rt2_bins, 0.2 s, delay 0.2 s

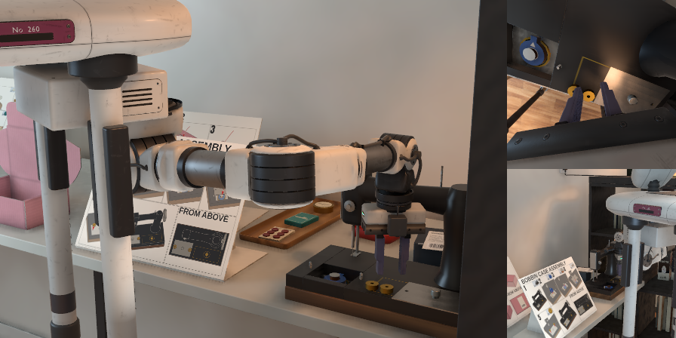R 633 -221 947, 0 0 -100, 87 -49 0, 31. Base. Camera -306 -1258 1505, 50 82 -26, 85 -52 0

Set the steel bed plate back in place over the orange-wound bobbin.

0 138 107 128 128 128 128 182 128 128 128
